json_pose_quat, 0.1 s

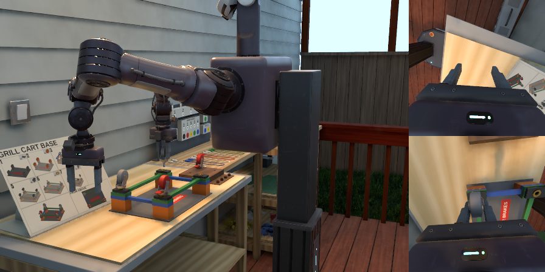R 546 -309 155, 0 -1 -100, -100 1 0, 29. L 444 302 195, 0 0 -100, 97 22 0, 70. Base. Camera -390 1234 564, 43 -89 -18, -90 -43 0
{"right": {"position": [0.546, -0.309, 0.155], "rotation": [0.003, 0.705, -0.709, 0.001], "gripper": 0.029}, "left": {"position": [0.444, 0.302, 0.195], "rotation": [0.000, 0.623, 0.782, -0.002], "gripper": 0.070}, "base": [0.000, 0.000, 0.000]}

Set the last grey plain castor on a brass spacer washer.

{"right": {"position": [0.547, -0.303, 0.153], "rotation": [0.000, 0.707, -0.708, -0.001], "gripper": 0.025}}
